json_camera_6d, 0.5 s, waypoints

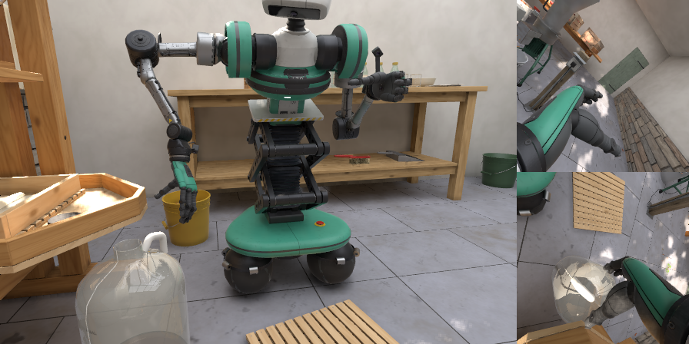R -257 105 886, -56 82 7, 79 56 -25, 96, tips 15 -12 123, 21 106 124, 4 106 125, -13 107 122, -28 104 102. L 280 -221 717, -76 20 -62, -64 -13 75, 96, tips 15 12 123, 21 -106 124, 4 -106 125, -13 -107 122, -28 -104 102. Camera 792, -2 -97 -24
{"right": {"position": [-0.257, 0.105, 0.886], "rotation": [0.247, 0.082, 0.966, 0.788, 0.562, -0.249], "gripper": 0.096, "thumb": [0.015, -0.012, 0.123], "index": [0.021, 0.106, 0.124], "middle": [0.004, 0.106, 0.125], "ring": [-0.013, 0.107, 0.122], "little": [-0.028, 0.104, 0.102]}, "left": {"position": [0.280, -0.221, 0.717], "rotation": [-0.071, -0.971, -0.227, -0.644, -0.129, 0.754], "gripper": 0.096, "thumb": [0.015, 0.012, 0.123], "index": [0.021, -0.106, 0.124], "middle": [0.004, -0.106, 0.125], "ring": [-0.013, -0.107, 0.122], "little": [-0.028, -0.104, 0.102]}}

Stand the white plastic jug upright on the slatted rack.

{"right": {"position": [-0.263, 0.108, 0.881], "rotation": [0.232, 0.095, 0.968, 0.778, 0.579, -0.243], "gripper": 0.096, "thumb": [0.015, -0.007, 0.124], "index": [0.021, 0.101, 0.125], "middle": [0.004, 0.100, 0.125], "ring": [-0.013, 0.101, 0.122], "little": [-0.028, 0.100, 0.104]}, "left": {"position": [0.280, -0.221, 0.717], "rotation": [-0.071, -0.971, -0.227, -0.644, -0.129, 0.754], "gripper": 0.096, "thumb": [0.015, 0.012, 0.123], "index": [0.021, -0.106, 0.124], "middle": [0.004, -0.106, 0.125], "ring": [-0.013, -0.107, 0.122], "little": [-0.028, -0.104, 0.102]}}
